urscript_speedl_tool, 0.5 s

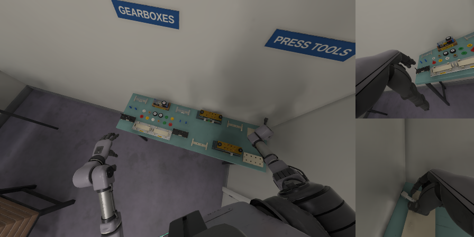R 639 897 254, 6 89 45, 93 12 -36, 10, tips 15 28 124, 22 64 125, 5 43 74, -11 40 66, -27 38 60. L -354 701 108, 1 97 23, 10 23 -97, 96, tips 15 12 123, 26 -105 124, 5 -106 125, -16 -106 122, -40 -102 103. Base. Camera 933, 0 93 36, 100 0 0

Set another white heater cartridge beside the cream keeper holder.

speedl(in_tool([0.021, 0.003, 0.013, 0.01, 0.07, 0.02]), a=5) # right
rq_move(223) # right
set_thumb([0.000, 0.000, 0.000]) # right
set_index([0.000, 0.000, 0.000]) # right
set_middle([0.000, 0.000, 0.000]) # right
set_ring([0.000, 0.000, 0.000]) # right
set_little([0.000, 0.000, 0.000]) # right
speedl(in_tool([0.000, 0.000, 0.000, 0.00, 0.00, 0.00]), a=5) # left
rq_move(0) # left
set_thumb([0.000, 0.000, 0.000]) # left
set_index([0.000, 0.000, 0.000]) # left
set_middle([0.000, 0.000, 0.000]) # left
set_ring([0.000, 0.000, 0.000]) # left
set_little([0.000, 0.000, 0.000]) # left
set_base([0.000, 0.000, 0.000])
